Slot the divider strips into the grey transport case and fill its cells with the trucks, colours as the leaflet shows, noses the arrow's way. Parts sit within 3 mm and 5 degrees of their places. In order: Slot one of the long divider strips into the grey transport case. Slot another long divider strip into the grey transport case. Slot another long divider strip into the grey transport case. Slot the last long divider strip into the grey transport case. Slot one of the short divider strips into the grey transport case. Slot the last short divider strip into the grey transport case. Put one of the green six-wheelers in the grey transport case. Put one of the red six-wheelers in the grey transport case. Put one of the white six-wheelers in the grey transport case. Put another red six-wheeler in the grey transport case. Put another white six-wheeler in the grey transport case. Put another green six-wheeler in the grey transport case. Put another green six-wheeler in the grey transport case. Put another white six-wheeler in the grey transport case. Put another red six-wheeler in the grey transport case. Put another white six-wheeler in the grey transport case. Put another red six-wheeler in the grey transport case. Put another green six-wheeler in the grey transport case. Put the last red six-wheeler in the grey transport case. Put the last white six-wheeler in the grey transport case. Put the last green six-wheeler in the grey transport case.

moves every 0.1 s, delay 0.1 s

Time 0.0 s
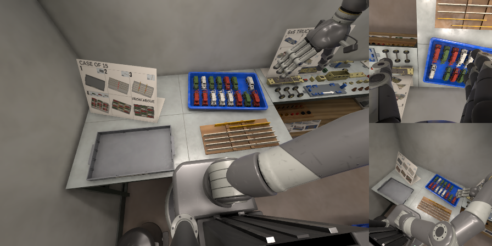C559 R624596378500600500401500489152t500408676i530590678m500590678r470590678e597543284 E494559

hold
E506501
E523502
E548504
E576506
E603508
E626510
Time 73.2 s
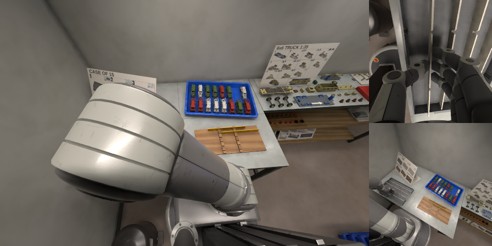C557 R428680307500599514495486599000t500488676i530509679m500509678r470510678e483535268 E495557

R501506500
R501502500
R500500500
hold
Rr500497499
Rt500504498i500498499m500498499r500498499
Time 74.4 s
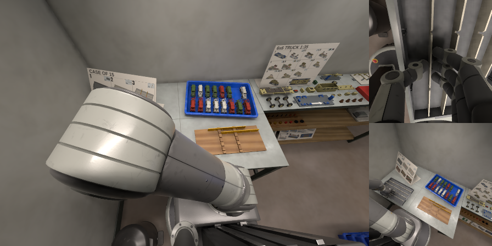C557 R428682307499599514495486599007t500483676i530513679m500514678r470515678e482535268 E495557

hold
hold
hold
R500493500
R500483500
R501476500
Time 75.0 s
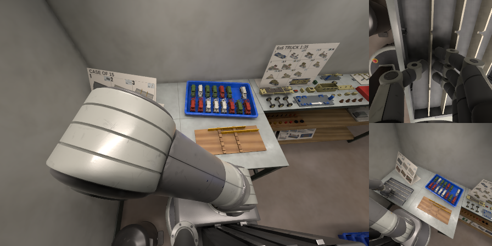C557 R428680307499599514495486599010t500482676i530516679m500515678r470515678e484534268 E495557

R501474501
R500481500
hold
hold
hold
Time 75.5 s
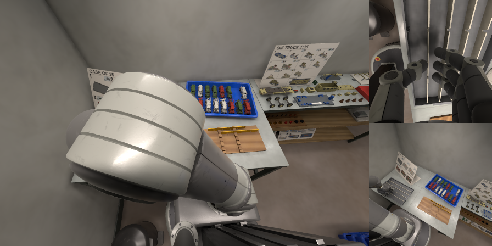C557 R428671307499599514495486599010t500482676i530516679m500515678r470515678e490531267 E495557

Ri500499500r500499500
Ri500495498r500495498
hold
Ri500495498r500495498
Ri500495498r500495498
Ri500495498r500495498
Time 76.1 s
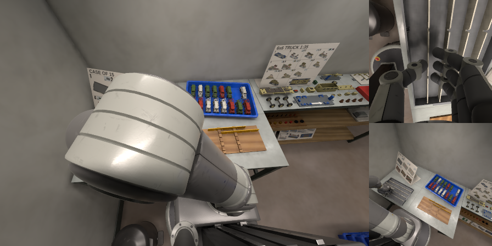C557 R428671307499599514495486599010t500482676i530511677m500515678r470511676e490531267 E495557

Ri500495498r500495498
Ri500495498r500495498
Ri500495498r500495498
Ri500495498r500495498
Ri500495498r500495498
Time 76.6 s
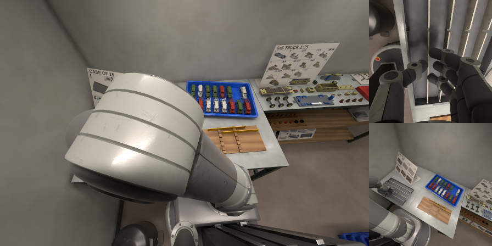C557 R428671307499599514495486599010t500482676i530504674m500515678r470503674e490531267 E495557

Ri500495497r500495497
Ri500495497r500495497
R502499501i500495497r500495497
R510499504500501500500i500495497r500495497
R520499508500503500500i500495497r500495497
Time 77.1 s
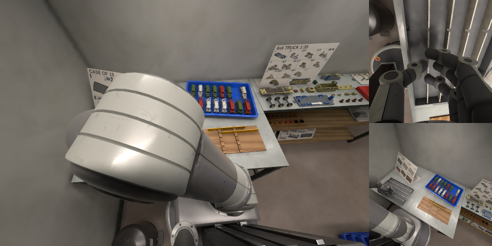C557 R429671307499599514495486599010t500482676i530497670m500515678r470496670e491530268 E495557

R533498513500511500500i500495497r500495497
R542497517500519500500i500495497r500495497
R546497517500526500500
R546498518500531500500i500498498r500498498
R545498518500533499500i500499498r500499498
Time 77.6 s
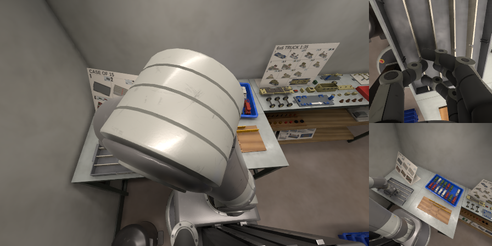C557 R450670315503599513528487595010t500483676i530490666m500515678r470490666e501526270 E495557

R546498518500533499500e512495501
R546498518500532499500i500499498r500499498
R546497518500532500500i500498498r500499498
R546498519500533500500r500498498
R545498518500533499500i500498498r500498498
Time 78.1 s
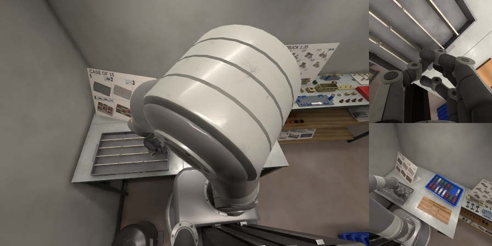C557 R475668326509599508579488560010t500483676i530488663m500515678r470488663e509523273 E495557

R545498518500532499500
R545498519500532499500
R546499519500532499500i500499499r500499499
R546499518500532499500i500499499r500499499
R546499518501532499500e494502509
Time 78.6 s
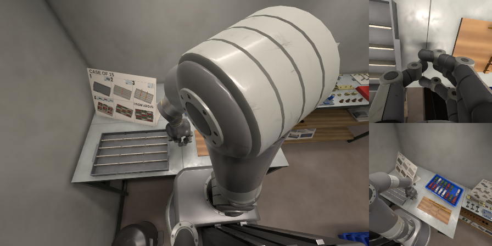C557 R501668335512599500599488502010t500483676i530487662m500515678r470487661e513522278 E495557

R546499519501532499500i500500499r500500499e489504511
R546499519500532499500i500500499r500500499e488506516
R546500519500532499500i500500499r500500499
R546500518500533499500i500499499r500499499
R546500518500532499500i500499499r500499499
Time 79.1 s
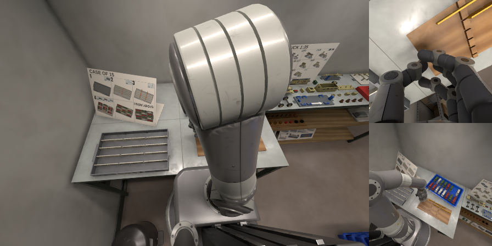C557 R527667345510599492581487443010t500483676i530486660m500515678r470486660e507526288 E495557

R547500518500532499500i500499499r500499499
R547501519500532499500i500499499r500500499
R546501519501532500500i500500499r500500499
R546501518501531500500i500500499r500500499
R547502517500525499500i500500499r500499499
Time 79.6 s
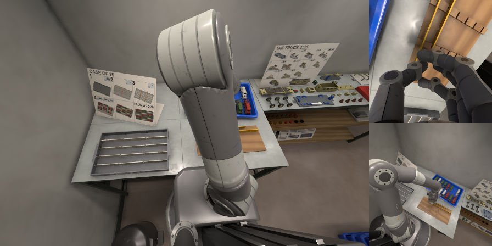C557 R553668356503599488532487406010t500483676i530485659m500515678r470485658e505534309 E495557

R544505517500518499500i500499499r500499499
R532509512501510500500i500499498r500499498
R519510507
R508506503500500499500
R502501501500500499500i500500499r500500499
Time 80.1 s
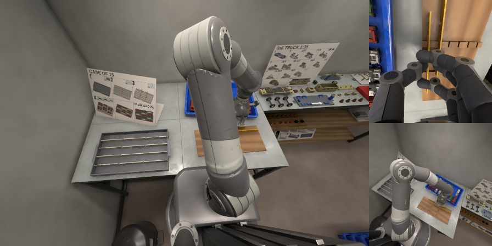C557 R570671362500599487509487401010t500483676i530484657m500515678r470484656e509542324 E495557

Ri500500499r500500499
Ri500500499r500500499
Ri500499498r500499498
hold
Ri500499498
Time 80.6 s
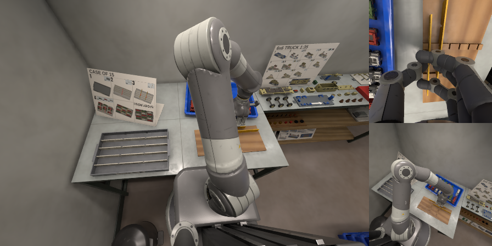C557 R570671362501599487508487401010t500483676i530483654m500515678r470483654e509541323 E495557

Ri500499498r500499498
hold
R499500500i500499498
R496502500r500499498
R492504499i500499498
R488506499
R487507500i500499498r500500498
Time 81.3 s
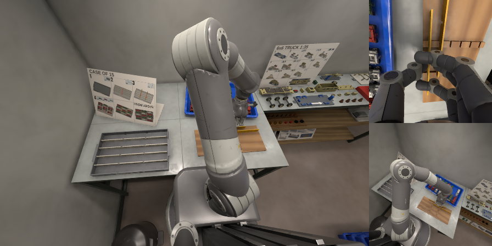C557 R567673362501599487509487401010t500483676i530482651m500515678r470482651e507542323 E495557

R491512500
R496516499r500500498
R499516500i500500498r500499498
R500512500r500499498
R500507500r500499498
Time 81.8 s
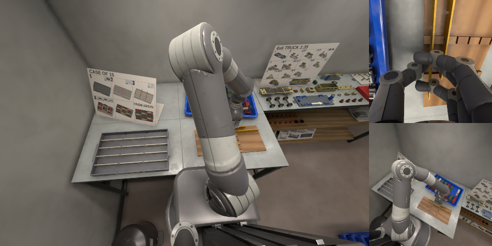C557 R564680362501599487509487401010t500483676i530481649m500515678r470481648e506545327 E495557

Ri500499498
Rr500499498
Ri500499498
Rt500507498m500502500
Rt500508497i500500498m500495498r500500499
Ri500500499
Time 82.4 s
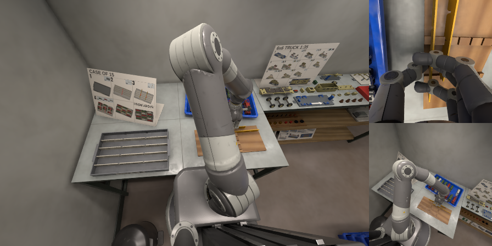C557 R564681362501599487508487401005t500486675i530481646m500514678r470480646e506545327 E495557

Rt500507497
Rt500506498m500497499
Rm500497499
Rt500505499
hold
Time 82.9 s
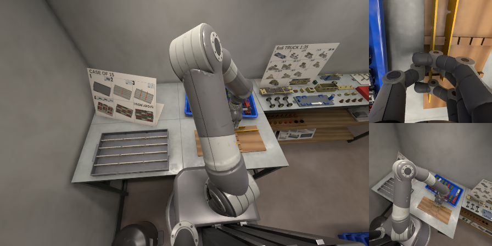C557 R564681362501599487508487401000t500491674i530481645m500513677r470480645e506545327 E495557

Rt500505499
Rt500505499
hold
hold
hold
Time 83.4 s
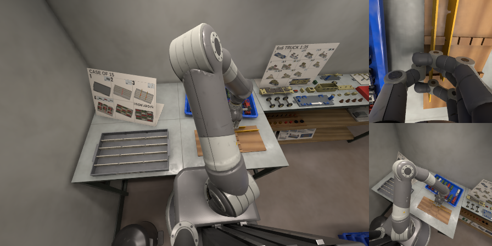C557 R564681362501599487508487401000t500492675i530481645m500514678r470480645e506545327 E495557

R500489501
R499479501
R495473500
R486472498500499500500
R468478493500495500500
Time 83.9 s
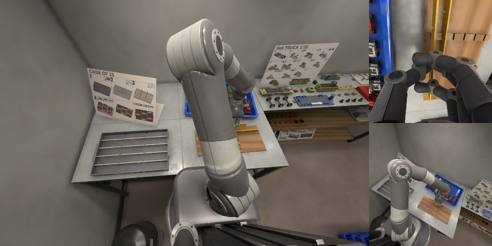C557 R561670362501599488509488401000t500492675i530481645m500514678r470480645e504539318 E495557

R451487487499490500500
R442494483499483499500e486484457
R440498482499478499500
R440499482499476500500
R441499483498475500500
